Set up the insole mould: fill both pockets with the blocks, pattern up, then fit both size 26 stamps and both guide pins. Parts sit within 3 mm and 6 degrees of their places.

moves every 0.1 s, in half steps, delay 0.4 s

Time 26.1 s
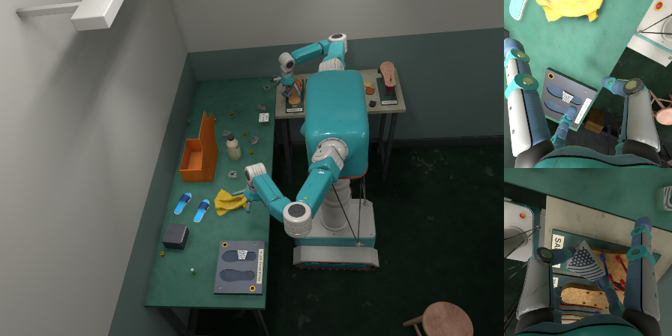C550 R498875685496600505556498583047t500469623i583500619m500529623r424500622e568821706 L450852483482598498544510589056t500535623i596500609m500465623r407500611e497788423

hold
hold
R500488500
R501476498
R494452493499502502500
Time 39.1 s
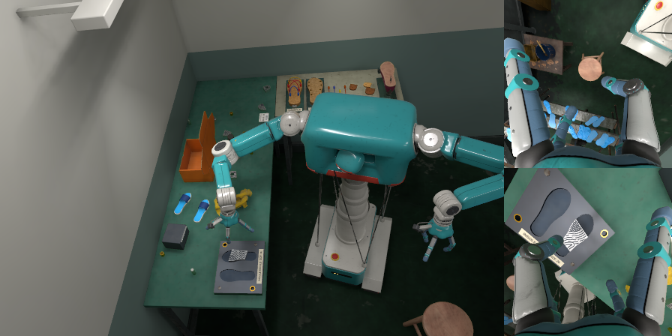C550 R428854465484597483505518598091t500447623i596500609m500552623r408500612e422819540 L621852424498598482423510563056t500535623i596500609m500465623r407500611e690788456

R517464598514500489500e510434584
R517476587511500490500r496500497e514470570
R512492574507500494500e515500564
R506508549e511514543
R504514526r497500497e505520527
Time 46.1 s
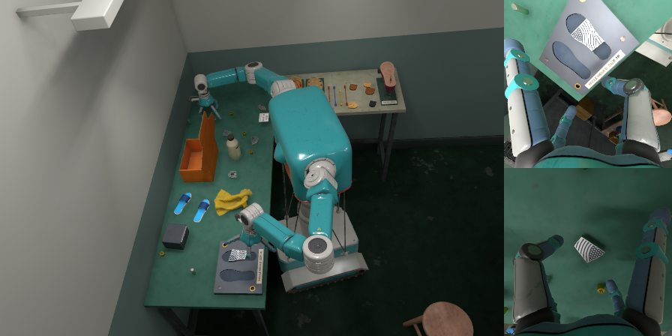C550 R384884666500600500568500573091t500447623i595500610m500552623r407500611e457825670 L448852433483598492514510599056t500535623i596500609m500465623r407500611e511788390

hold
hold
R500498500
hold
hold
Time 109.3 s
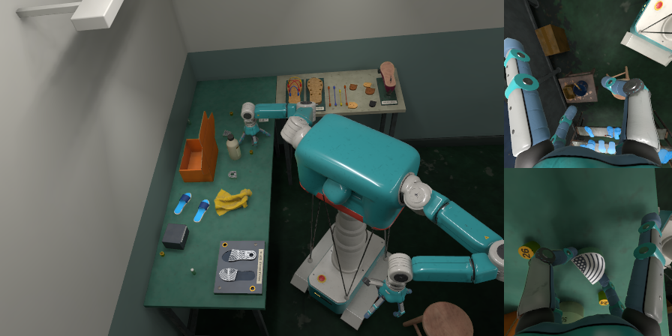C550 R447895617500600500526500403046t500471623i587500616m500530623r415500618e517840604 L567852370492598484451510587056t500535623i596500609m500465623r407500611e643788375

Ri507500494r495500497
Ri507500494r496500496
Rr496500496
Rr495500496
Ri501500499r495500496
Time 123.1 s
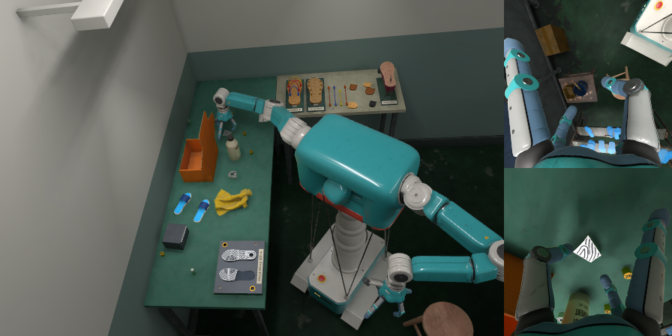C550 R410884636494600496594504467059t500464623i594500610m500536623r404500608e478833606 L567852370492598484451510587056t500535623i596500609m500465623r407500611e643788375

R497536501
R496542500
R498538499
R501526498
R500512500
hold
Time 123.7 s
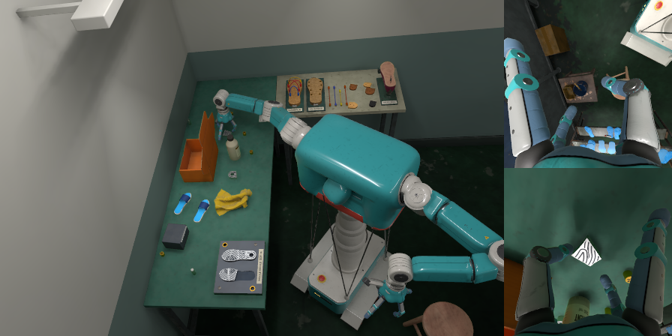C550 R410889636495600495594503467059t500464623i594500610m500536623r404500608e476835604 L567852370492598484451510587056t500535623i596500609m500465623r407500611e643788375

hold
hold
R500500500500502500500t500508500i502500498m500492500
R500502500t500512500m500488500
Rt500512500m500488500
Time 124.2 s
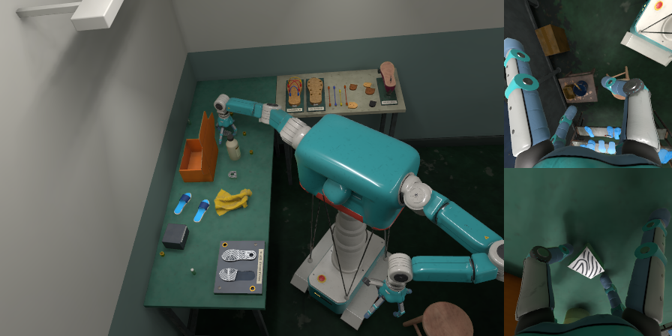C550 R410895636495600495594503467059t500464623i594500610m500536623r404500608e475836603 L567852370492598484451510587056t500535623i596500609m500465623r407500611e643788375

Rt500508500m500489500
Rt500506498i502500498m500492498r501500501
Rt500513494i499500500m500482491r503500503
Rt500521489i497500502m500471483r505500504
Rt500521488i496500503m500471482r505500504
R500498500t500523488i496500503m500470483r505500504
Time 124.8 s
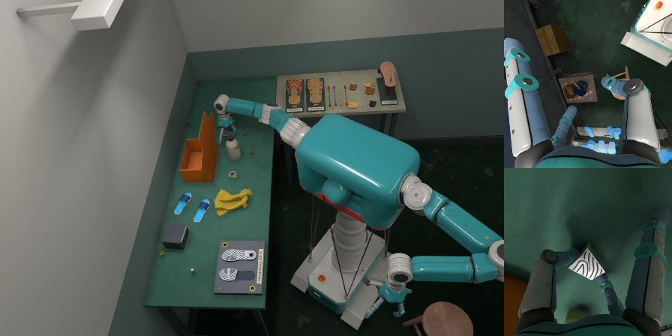C550 R410895635495600495594503466037t500475624i594500611m500526624r404500608e475836603 L567852370492598484451510587056t500535623i596500609m500465623r407500611e643788375

Rt500522489r505500504
Ri499500501r505500504
Rr506500504
Ri505500497r493500494
Rr492500494
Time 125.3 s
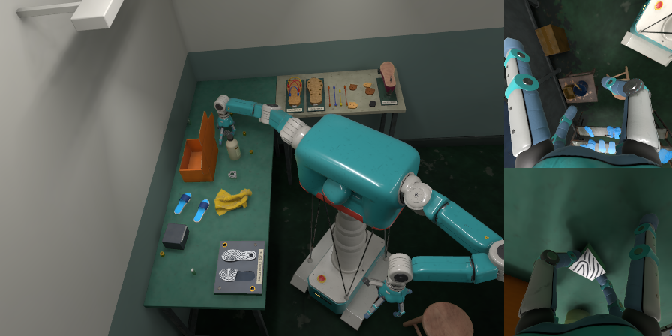C550 R410895635495600495594503466034t500477622i586500617m500524622r409500613e475836603 L567852370492598484451510587056t500535623i596500609m500465623r407500611e643788375

Rr491500493
Ri505500496r493500494
hold
Rr496500496
Ri505500496r496500496
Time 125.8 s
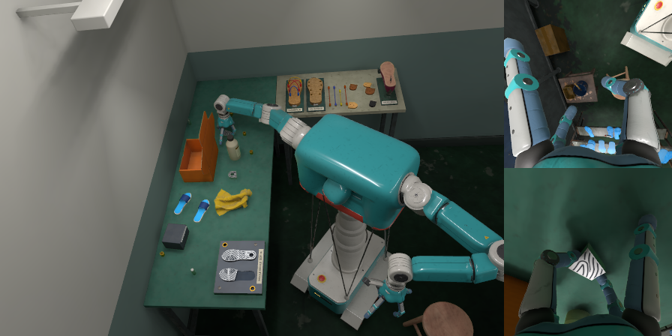C550 R410895636495600495594503466034t500477622i587500616m500524622r405500609e475836603 L567852370492598484451510587056t500535623i596500609m500465623r407500611e643788375

hold
hold
hold
R502480501
R510462502502500501500e516496508
R538446509
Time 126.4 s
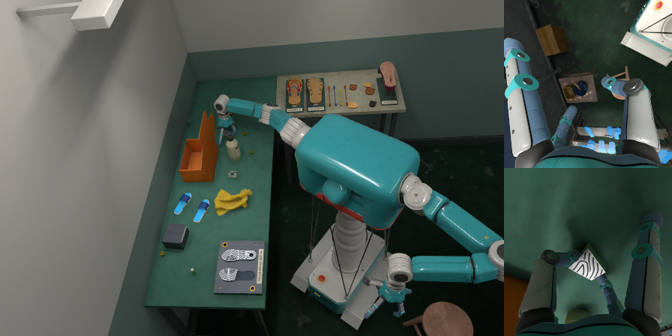C550 R410895636495600495594503466034t500477622i591500613m500524622r400500605e475836603 L567852370492598484451510587056t500535623i596500609m500465623r407500611e643788375

R568438514505498504500
R592442511514496508500
R605452502521496512500e636510510
R609464482522494510500e642514493
R608472462519492507500e634510480
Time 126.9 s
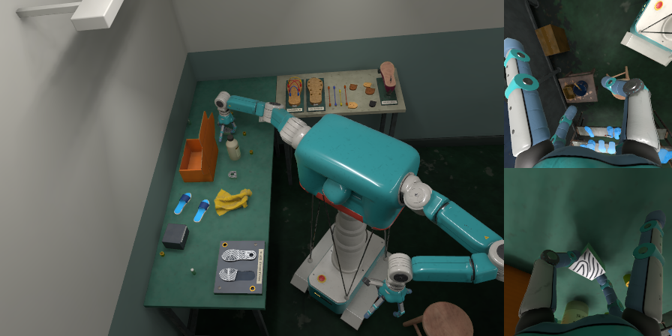C550 R417885637493600498594506467034t500477622i592500612m500524622r399500604e485835607 L567852370492598484451510587056t500535623i596500609m500465623r407500611e643788375

R592474434510488502500e608506475
R572474410502484496500e582504476
R549476393496484494500
R531476384491484491500
R515478381487482490500
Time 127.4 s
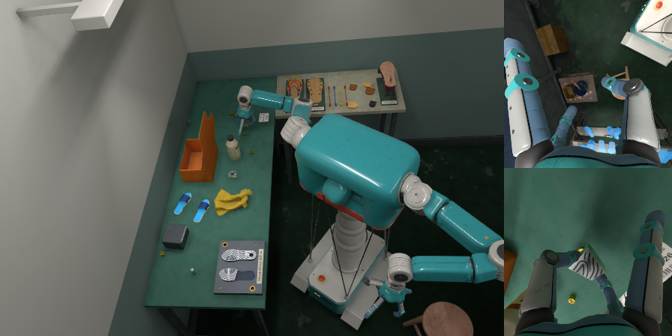C550 R443876632485598514595518473034t500477622i592500612m500524622r399500604e521837605 L567852370492598484451510586056t500535623i596500609m500465623r407500611e643788375

R500482379483480488500
R483486380484480491500
R466486383488478492500e424498522
R446484392492476494500e399480533
R432484398497476497500e379464534
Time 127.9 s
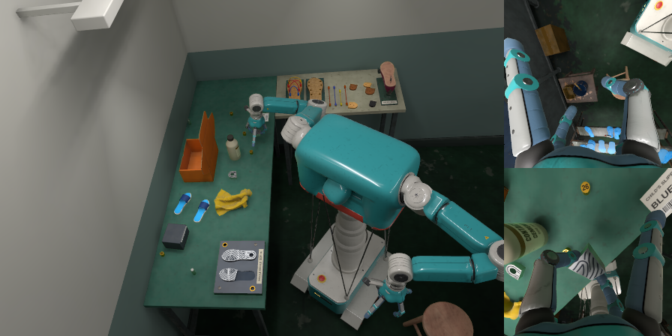C550 R453870599491600504599510489034t500477622i592500612m500524622r399500604e526838603 L567852370492598484451510587056t500535623i596500609m500465623r407500611e643788375

R427484400500474500500e369468521
R429484401501472503500e365464506
R439484397500472504500e372460496
R453484391501470503500e372450485
R469488385499468502500e377456470
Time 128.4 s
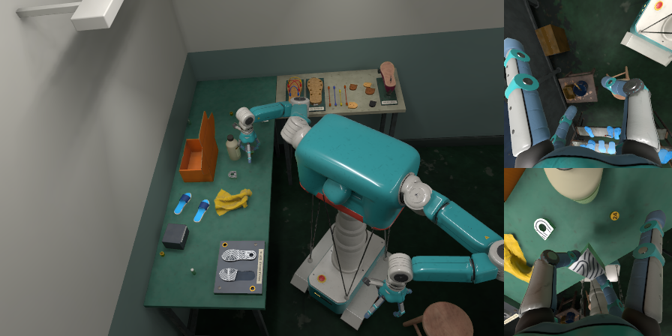C550 R441867572495600498600505508034t500477622i592500612m500524622r399500604e498833610 L567852370492598484451510587056t500535623i596500609m500465623r407500611e643788375

R480492381500466500500e383472457
R492494379500466500500
R500496381497464501500
R509500385497464503500e408484427
R513500389497466503500e418496420
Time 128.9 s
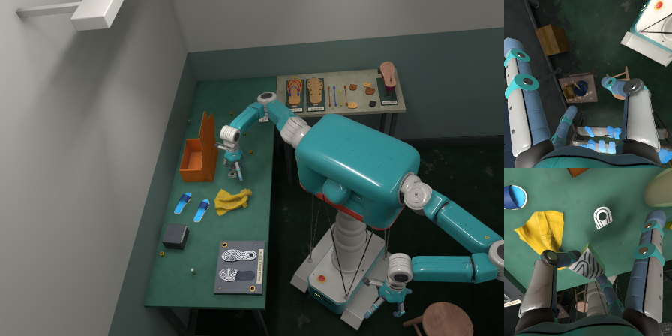C550 R428864542495600497593506537034t500477622i592500612m500524622r399500604e463822603 L567852370492598484451510587056t500535623i596500609m500465623r407500611e643788375

R516500393497468503500e426504413
R518500394496468505500e435520411
R520502390493468506500e444530402
R521502387492468507500
R519500383489466510500
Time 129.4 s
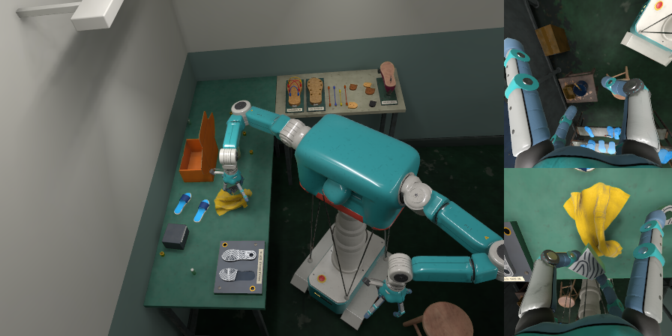C550 R429865510495600494576508565034t500477622i592500612m500524622r399500604e438817582 L567852370492598483451510587056t500535623i596500609m500465623r407500611e643788375

R516500380487466514500
R510500382487468514500
R506502382488466512500
R501512384494466504500
R497524386504466495500
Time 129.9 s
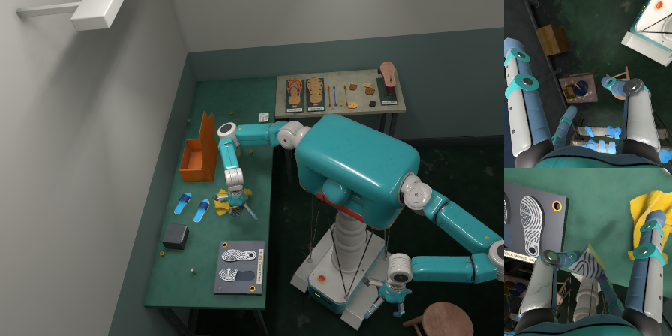C550 R433866479490598485551518584034t500477622i592500612m500524622r399500604e426829553 L567852370492598484451510587056t500535623i596500609m500465623r407500611e643788375

R495536390516468490500
R496548399523474484500
R497554411523480484500
R497552424517484488500
R498542442510490493500
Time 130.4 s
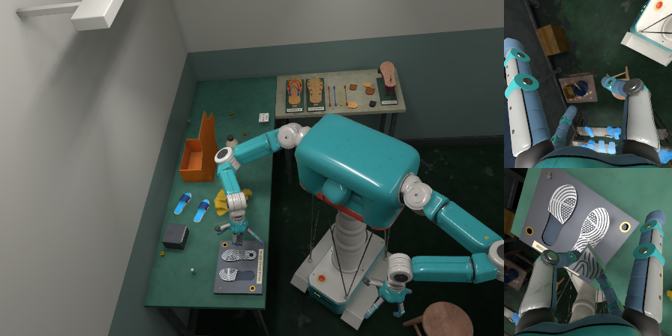C550 R434871446493598480522521595034t500477622i592500612m500524622r399500604e426834523 L567852370492598484451510587056t500535623i596500609m500465623r407500611e643788375

R500528462503494497500
R499514478
R501504489
hold
hold
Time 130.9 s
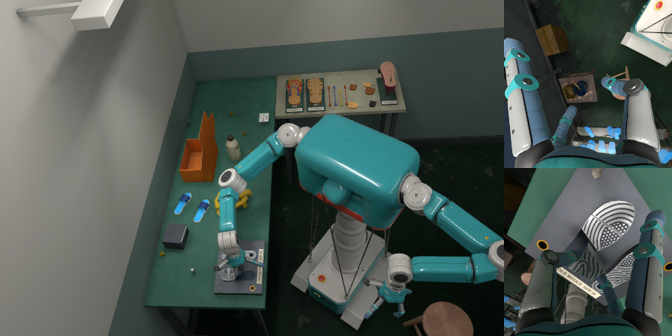C550 R434885425506600497507503600034t500477622i592500612m500524622r399500604e433834499 L567852370492598484451510587056t500535623i596500609m500465623r407500611e643788375

R499498502
hold
hold
hold
R501496503500498500500
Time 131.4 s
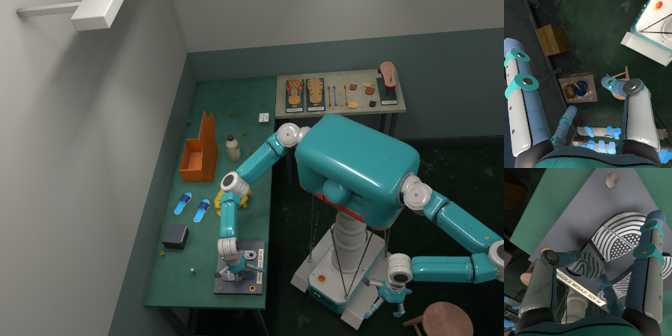C550 R434887423506600496506503600034t500477622i592500612m500524622r399500604e434834498 L567852370492598484451510587056t500535623i596500609m500465623r407500611e643788375

R501500503
R499504502
R499508502
R501508503
R501506503
R500502500
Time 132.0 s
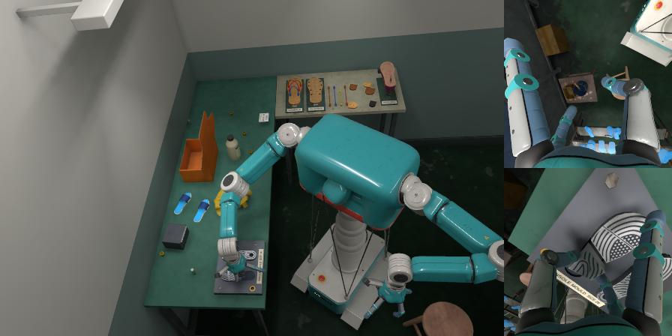C550 R433888423506600496505503600034t500477622i592500612m500524622r399500604e434834498 L567852370492598484451510587056t500535623i596500609m500465623r407500611e643788375

R498500499
R497498501
R499500502
R499502502
R499502502
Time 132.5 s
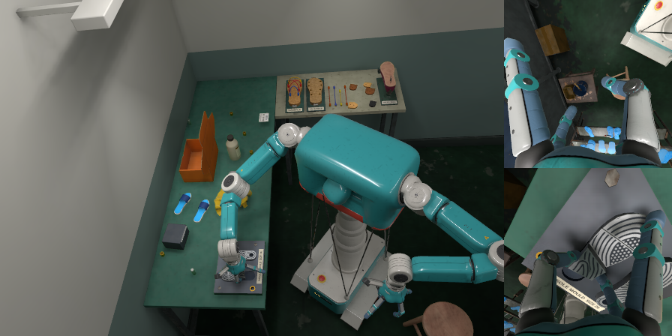C550 R433890423506600496505503600034t500477622i592500612m500524622r399500604e434835498 L567852370492598484451510587056t500535623i596500609m500465623r407500611e643788375

R499502502i504500496
R502502501i504500496
Ri504500496
Ri504500496
Ri504500496
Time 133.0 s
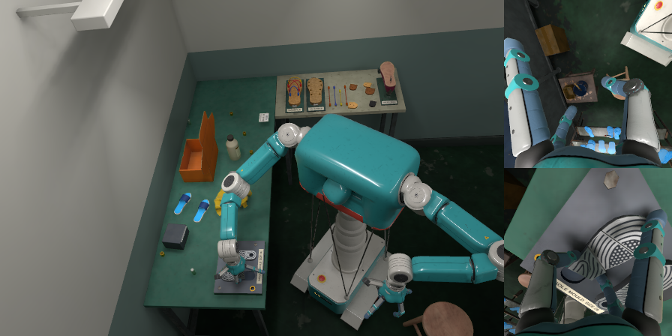C550 R433891423505600496505503600034t500477622i593500611m500524622r399500604e434835498 L567852370492598484451510587056t500535623i596500609m500465623r407500611e643788375

Rt500521490i503500498m500471485
R501500503t500510496i501500499m500485494
R501502503t500499500i499500500m500500501
Rt500499500i499500501m500502500
Rt500498499i497500503m500503500
R500492500t500498499i498500502m500505500
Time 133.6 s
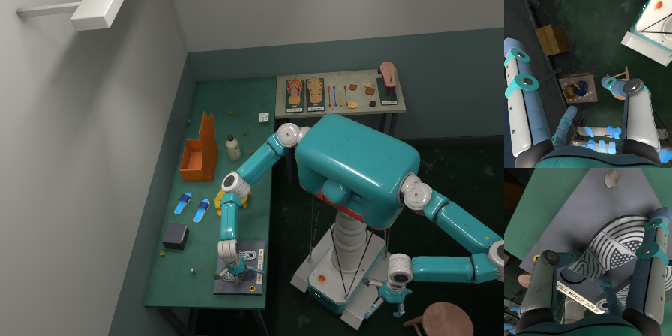C550 R433891423505600496505503600034t500476623i595500609m500524622r399500604e434835498 L567852370492598484451510587056t500535623i596500609m500465623r407500611e643788375

R500476500t500492499i499500501m500511501r501500501
R499454517497510501500t500483500i501500499m500519501r503500503
R498438543495526502500t500483501m500518501r503500503e474498552
R494448570488538508500e471512588
R492470589479546512500i503500498m500506500r502500502e474524620
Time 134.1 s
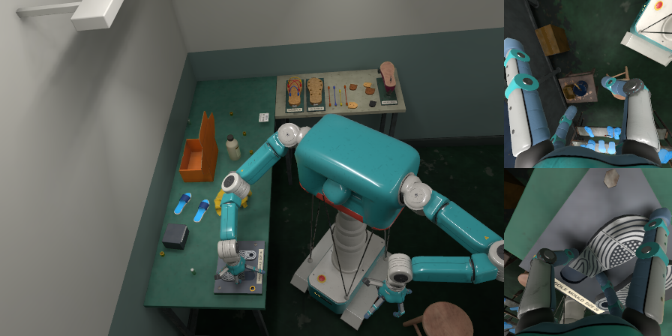C550 R433888424505600496506503600049t500469622i593500611m500531622r400500605e434835498 L567852370492598484451510587056t500535623i596500609m500465623r407500611e643788375

R493486600474552514500t500498500e484526636
R495492601473554512500e498524633
R497496598480558504500
R496498595489562495500
R493498592493562490500
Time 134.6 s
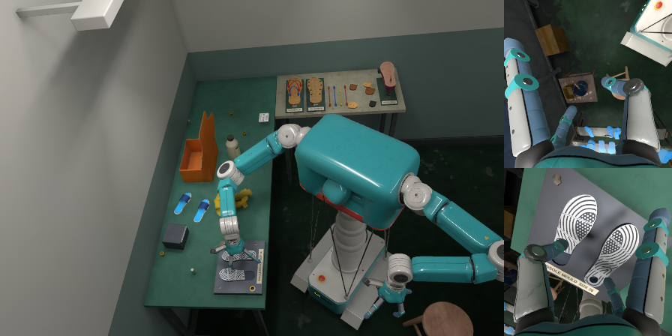C550 R430879445491597479544523587078t500454623i595500609m500546623r403500608e427838524 L567852370492598484451510587056t500535623i596500609m500465623r407500611e643788375

R493498592497564488500
R494498590500566485500
R494498585501566483500
R494498585503564484500
R492498584503564484500
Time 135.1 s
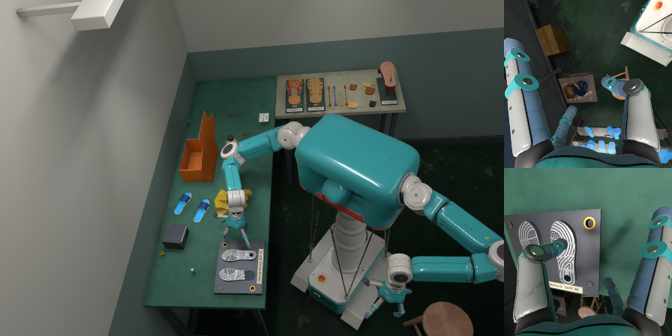C550 R429879468484596477583526550079t500454623i596500608m500546623r403500608e431840551 L567852370492598484451510587056t500535623i596500609m500465623r407500611e643788375

R492498584502566486500
R495498583502568486500
R494498585501568487500
R492498584502566490500e531472567
R492498584502566492500e535470567
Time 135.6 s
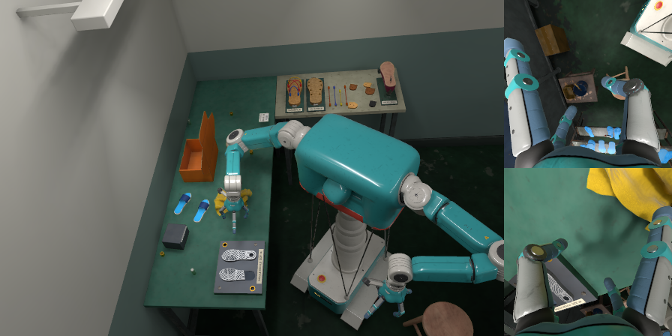C550 R426879494488599489598510485079t500454623i596500608m500546623r403500608e437839569 L567852370492598484451510587056t500535623i596500609m500465623r407500611e643788375

R493498587501566494500
R494500590500566496500
R493500592499566497500
R492498593501564498500
R491498597501562498500
